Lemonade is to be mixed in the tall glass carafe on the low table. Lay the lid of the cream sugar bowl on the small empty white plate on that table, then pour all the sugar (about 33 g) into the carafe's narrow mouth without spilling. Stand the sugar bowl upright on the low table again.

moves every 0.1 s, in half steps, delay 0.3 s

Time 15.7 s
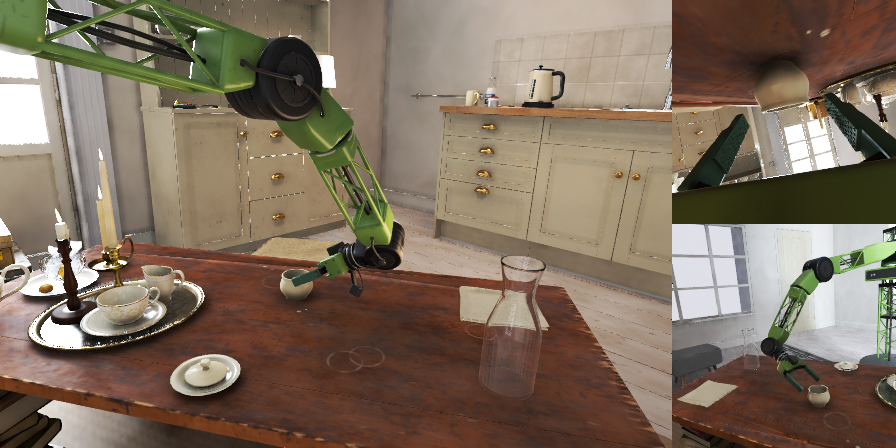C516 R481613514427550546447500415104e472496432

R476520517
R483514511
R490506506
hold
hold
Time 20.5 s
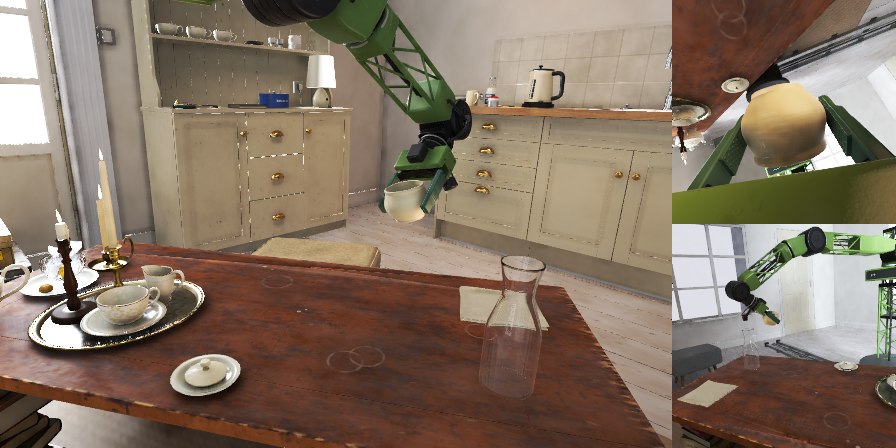C516 R534550450459565436573481434088e482455425

R593494462508472475500
R599496465509476473500
R605500466510480471500
R609504466512484472500
R609512468513490475500
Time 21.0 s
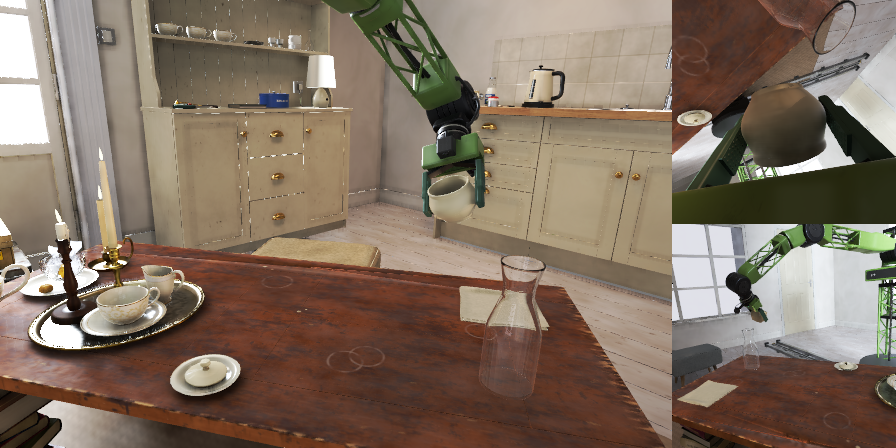C516 R560548439495574432583465456088e485441419

R600518471511496479500
R583518475506498483500
R562516480503500490500
R544512484
R530510486
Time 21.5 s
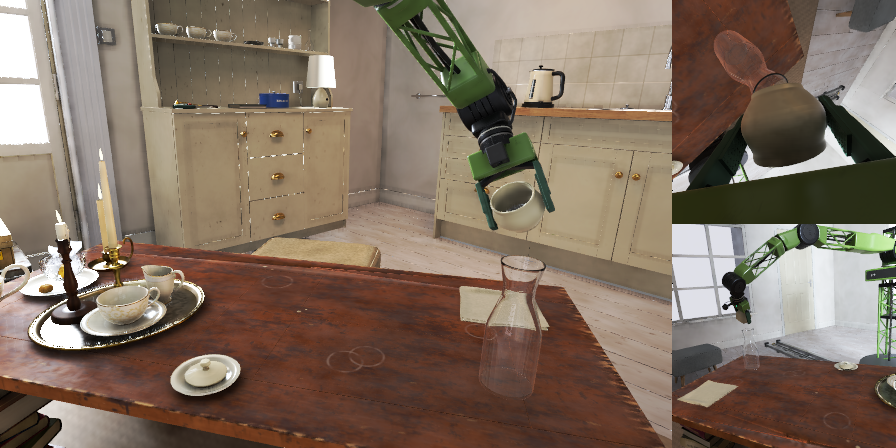C516 R588550430518579441578452460088e493448410

R515502492501498498500
hold
hold
R500500500
hold
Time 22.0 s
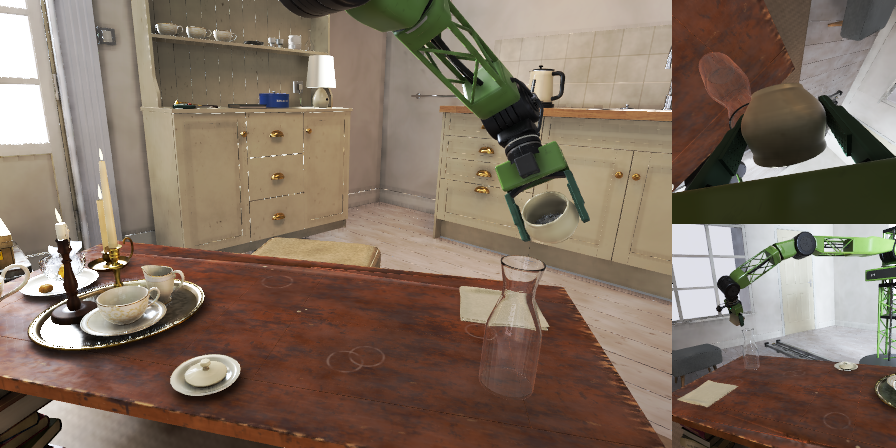C516 R596553427520579442577450459088e495455407

hold
hold
R502498501505500491500
R502498501506500483500
R502494501510500476500
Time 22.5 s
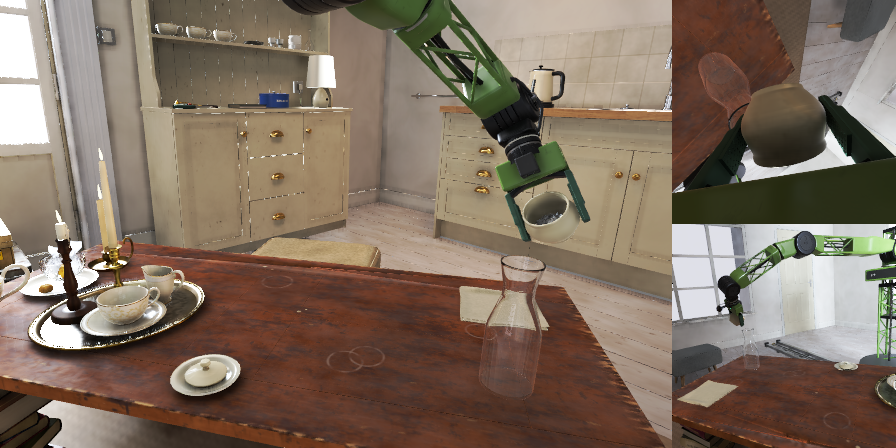C516 R596553427520579442577450459088e496455407

R504496502515500472500
R502496501516500468500
R500502500516500468500
R500508500516500468500
R498508499516500468500
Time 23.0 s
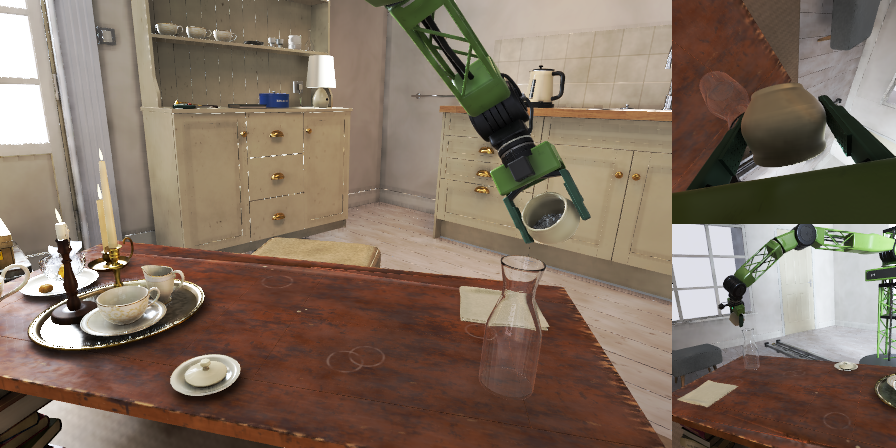C516 R597553427534578448567441455088e494441407

R496510500516500468500
R496510500516500468500
R496508498516500468500
R495506497514500469500
R494502499513500471500
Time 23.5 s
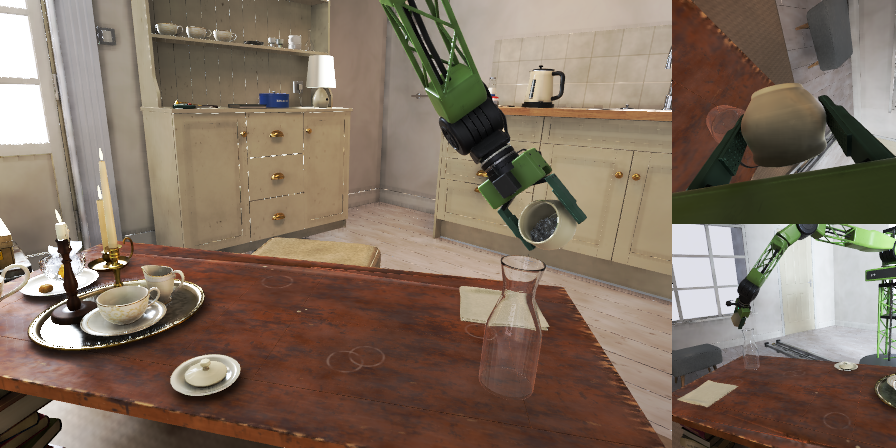C516 R597555427560570461544431443088e492428407

R496498500513500475500
R496496500511500479500
R496496498509500482500
R496496498508500484500
R496496498506500485500
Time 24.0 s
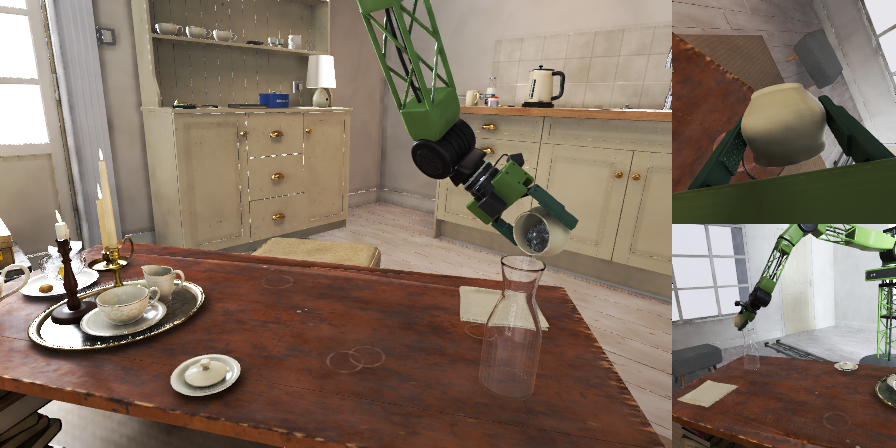C516 R596557427576558469527429435088e491427408

R496496498505500487500
R496496498505500489500
R498496499505500489500
R498496499505500489500
R496498498505500489500
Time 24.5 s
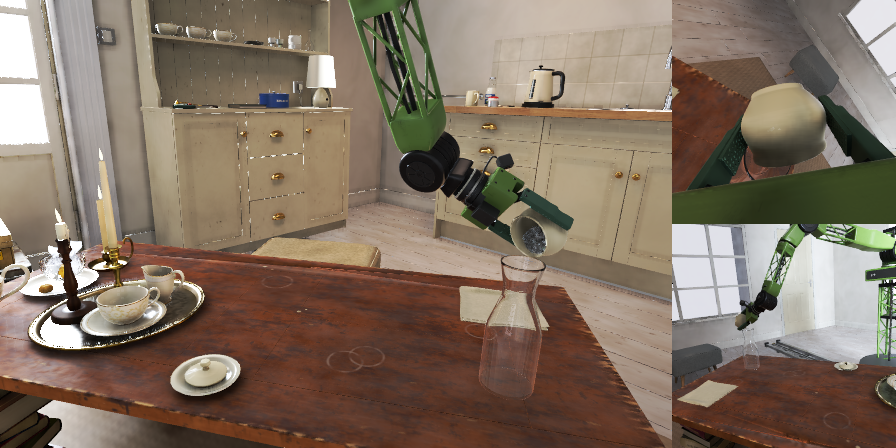C516 R595556426584548473517431430088e491428408

R495496497505500489500
R496498498505500489500
R496496498505500487500
R496496498505500487500
R496496498505500489500
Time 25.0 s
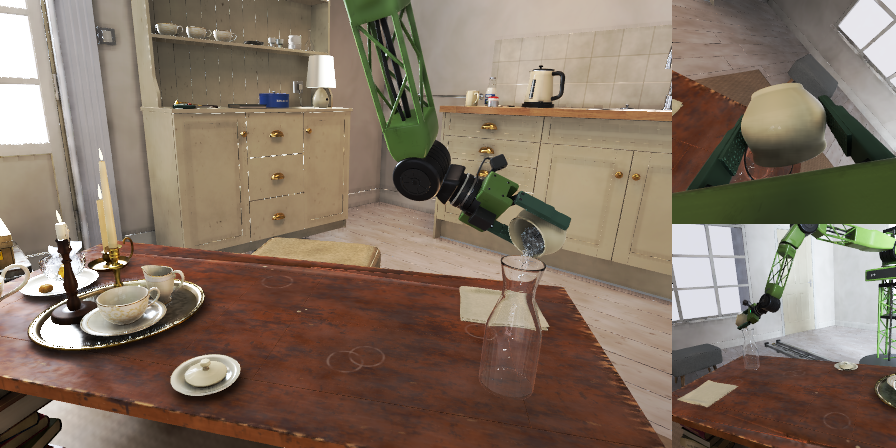C516 R594555426588540476510434425088e491429409

R496494498505500489500
R496494498505500489500
R496496498504500488500
R496496498504500488500
R496496498506500488500
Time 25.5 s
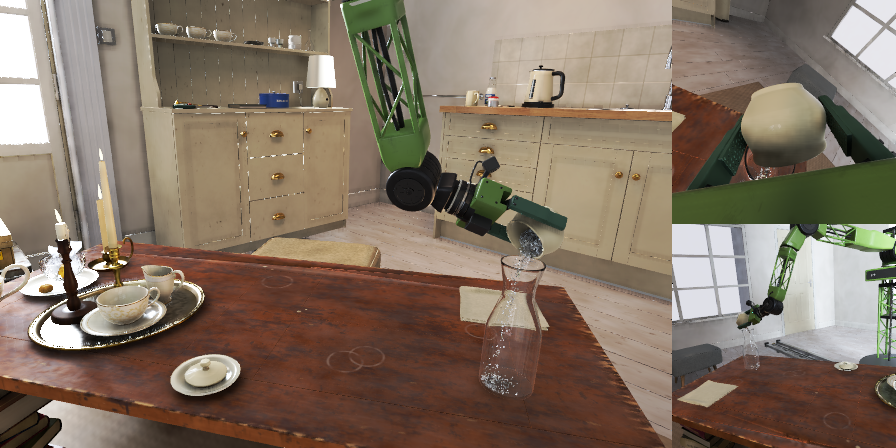C516 R593554425592532478503438422088e491431409

R495496497506500488500
R495498497505500489500
R496498498505500489500
R496496498504500488500
R496496498504500488500
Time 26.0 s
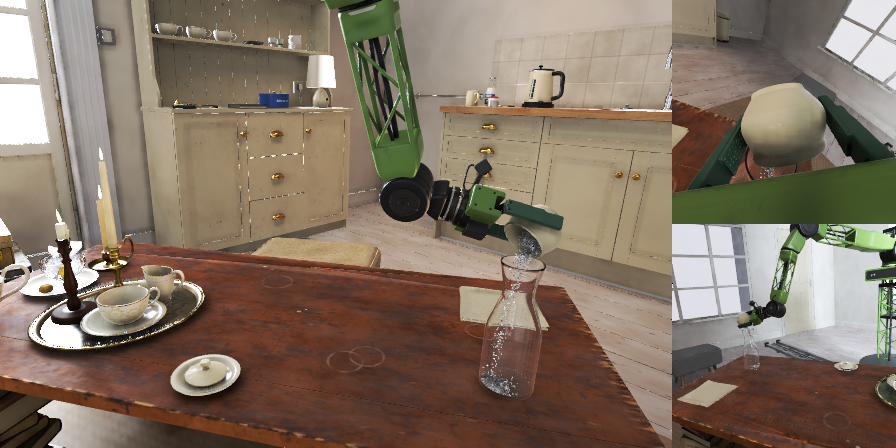C516 R592553425595523479496442419088e491434410

R496496498505500489500
R496496498506500488500
R496498498506500488500
R495500497505500489500
R495498497504500488500
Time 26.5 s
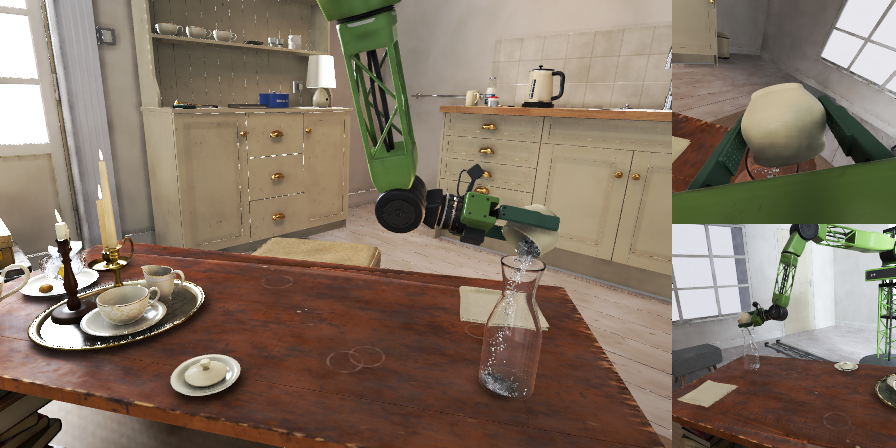C516 R591552424597514480490447416088e491438410

R496498498503500490500
R498498499503500495500
hold
hold
hold
